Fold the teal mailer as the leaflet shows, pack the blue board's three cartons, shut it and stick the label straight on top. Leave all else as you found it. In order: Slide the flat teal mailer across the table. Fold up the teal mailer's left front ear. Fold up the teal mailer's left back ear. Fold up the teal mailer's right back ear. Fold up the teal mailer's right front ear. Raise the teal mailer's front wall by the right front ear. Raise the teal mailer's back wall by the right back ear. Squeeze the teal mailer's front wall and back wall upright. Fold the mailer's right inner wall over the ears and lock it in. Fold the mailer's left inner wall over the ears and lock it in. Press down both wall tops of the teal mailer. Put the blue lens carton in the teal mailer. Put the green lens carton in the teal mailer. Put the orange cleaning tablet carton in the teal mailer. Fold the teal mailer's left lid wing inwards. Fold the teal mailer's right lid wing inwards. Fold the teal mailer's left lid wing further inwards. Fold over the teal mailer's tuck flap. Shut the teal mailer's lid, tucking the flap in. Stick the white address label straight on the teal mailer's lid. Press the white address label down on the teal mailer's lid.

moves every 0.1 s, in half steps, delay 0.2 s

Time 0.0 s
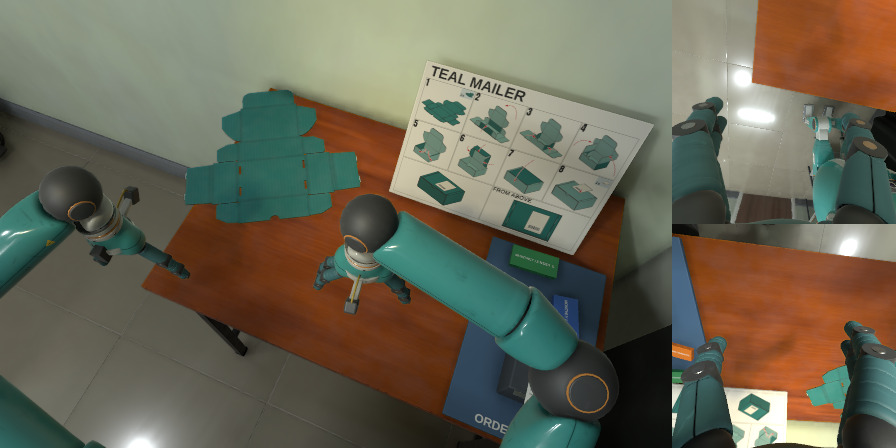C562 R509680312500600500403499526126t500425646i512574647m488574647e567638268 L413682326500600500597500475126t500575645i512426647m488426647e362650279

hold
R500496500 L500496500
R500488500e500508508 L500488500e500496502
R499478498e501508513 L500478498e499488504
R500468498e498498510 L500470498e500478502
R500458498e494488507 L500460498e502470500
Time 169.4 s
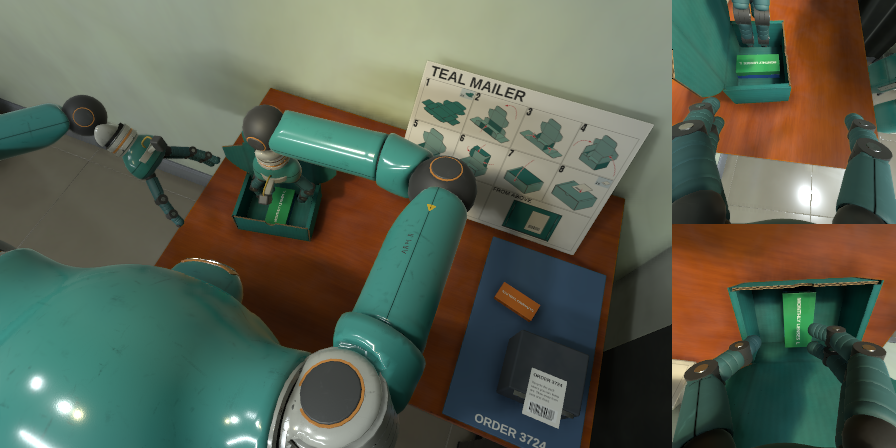C562 R476699369501600507402500521048t500468645i512532646m488532646e541633328 L427695373567571477467500405126t500578644i512423645m488424645e325643348

R597484471i500501501
R595486471498498500500
R595486469498496500500t500498500i500501500m500501500
R594488466498490500500e559474430
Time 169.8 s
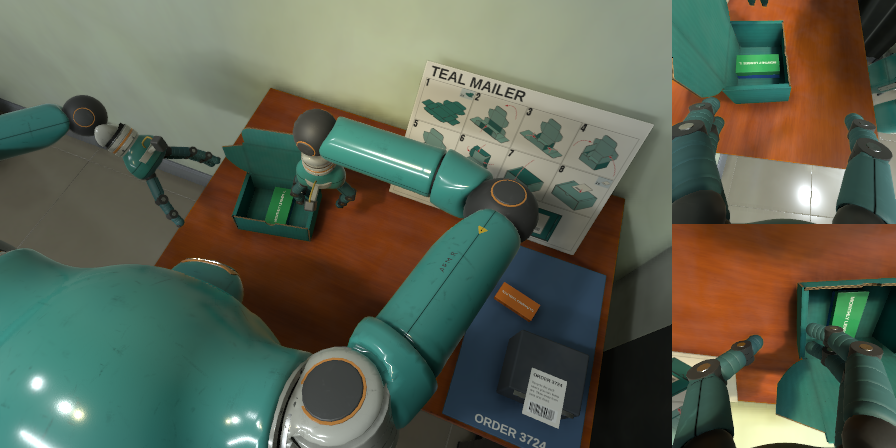C562 R498695364501600507402500520049t500467646i512533647m488533647e557630316 L427695373567571477467500405126t500578644i512423645m488424645e325643348

R593490460498484500500
R590494457498478500500
R591498453496472499500
R589498451496468499500
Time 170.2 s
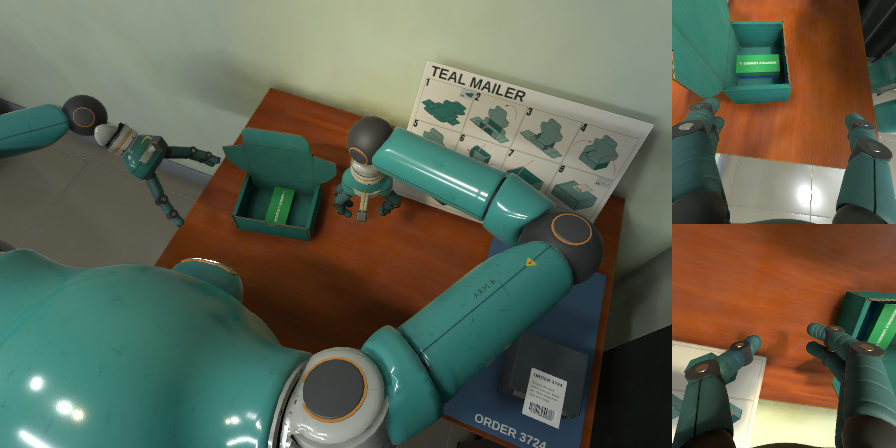C562 R518693356501600506400500509050t500466645i512533647m488533647e570625299 L427695373567571477467500405126t500578644i512423645m488424645e325643348

R588500448498466500500
R587500450498464500500
R588500448496464499500
R588500448496464499500
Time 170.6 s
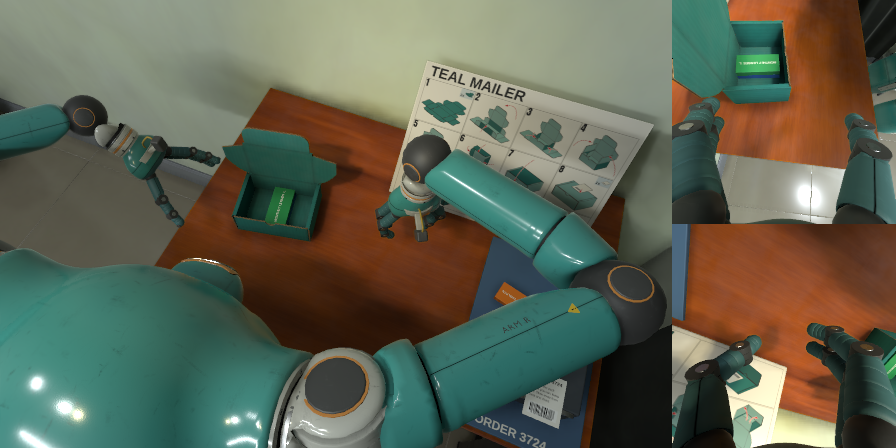C562 R537693345500600505401501484050t500466645i512533647m488533647e578621281 L427695373567571477467500405126t500578644i512423645m488424645e325643348

R587500450498464500500
R587500450498464500500
R590500449498464500500
R590500449499464498500
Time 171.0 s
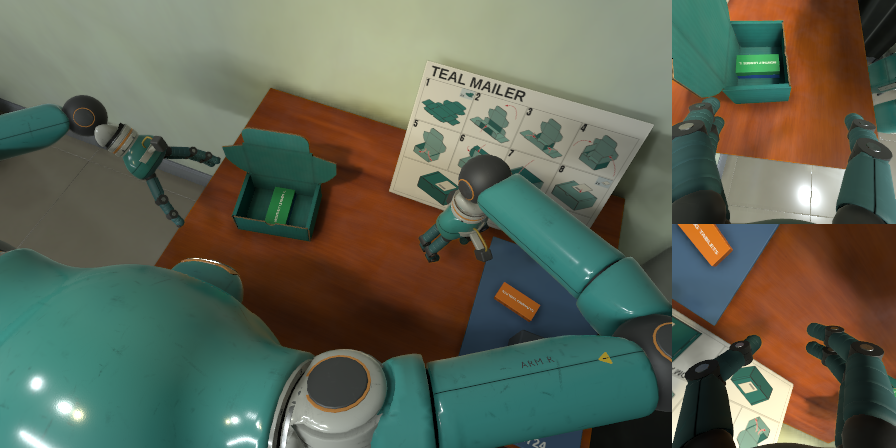C562 R557693335499600503409500459050t500466645i512533647m488533647e580616264 L427695373567571477467500405126t500578644i512423645m488424645e325643348

R588498448497464497500
R588498448496462499500
R585500450498464500500
R578500454498468500500
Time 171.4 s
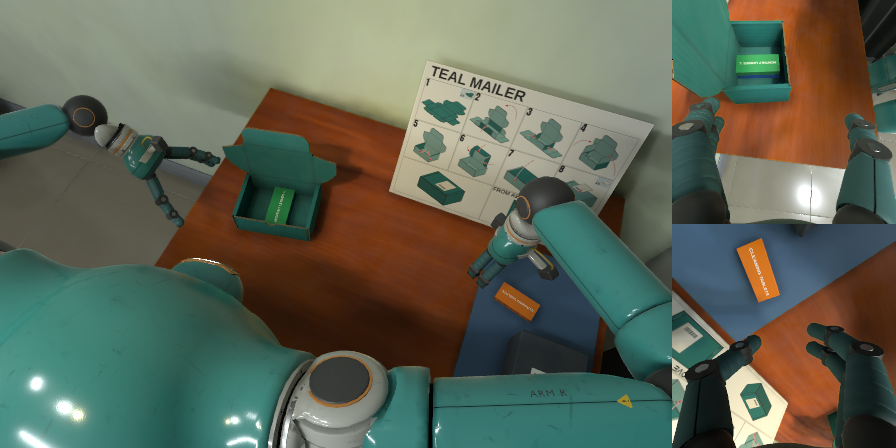C562 R576693324500600501423500436050t500466645i512533647m488533647e580611252 L427695373567571477467500405126t500578644i512423645m488424645e325643348

R567500460498472500500
R540500476498482500500
hold
hold
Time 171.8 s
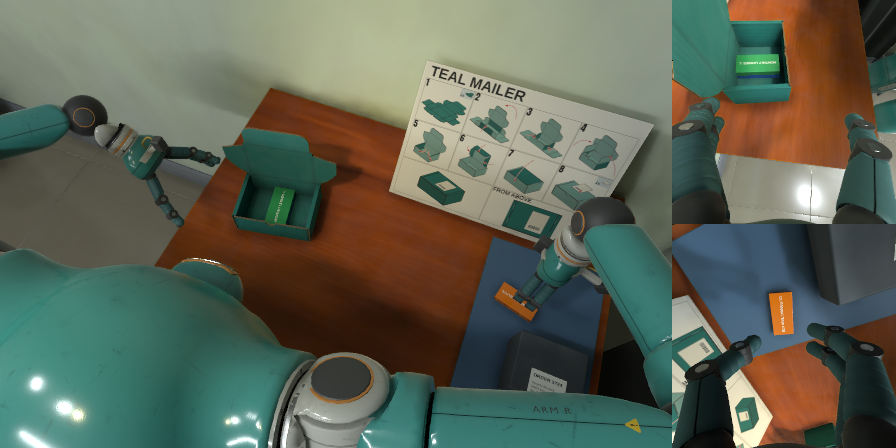C562 R590693316499600500437500423050t500466645i512533647m488533647e579608247 L427695373567571477467500405126t500578644i512423645m488424645e325643348

R500500502
R500504502t500498500i500502500m500502500
R501524506505502505500
R500550510508502508500
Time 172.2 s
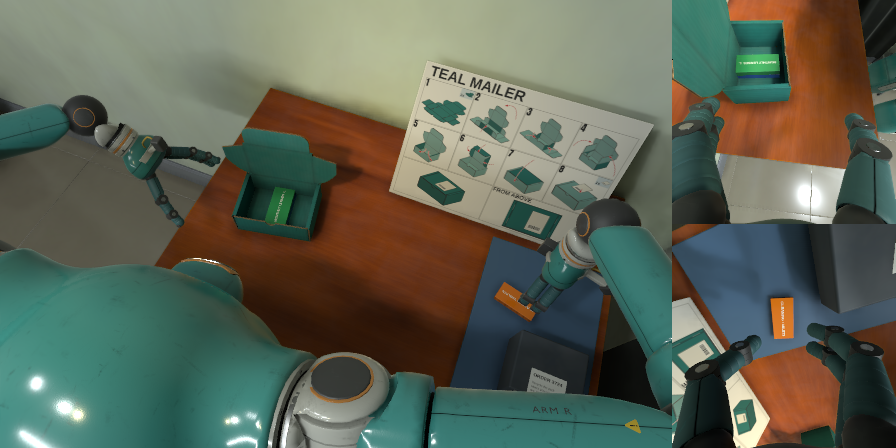C562 R590693316500600500437500422051t500466645i512533647m488533647e579608247 L427695373567571477467500405126t500578644i512423645m488424645e325643348

R499574506506502508500e506520520
R500586502
R501574502502500500500
R500560498
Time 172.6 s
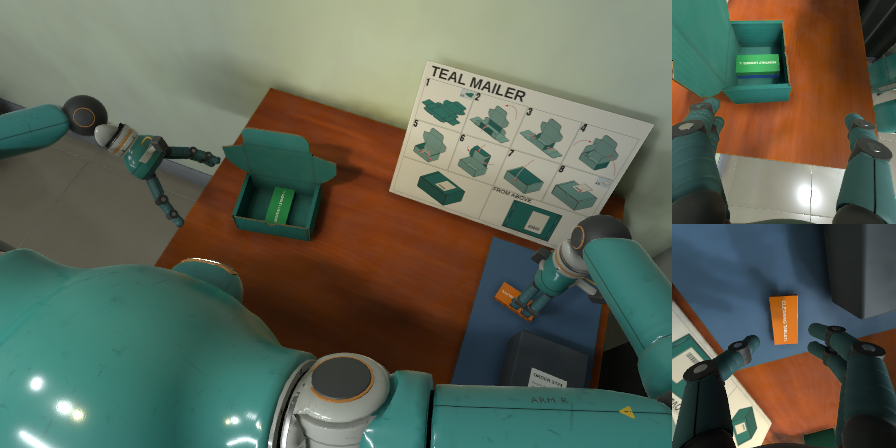C562 R590707318495600504436500423054t500464645i512535647m488535647e580613251 L427695373567571477467500405126t500578644i512423645m488424645e325643348

R500540498
R498528500
R500516500
hold
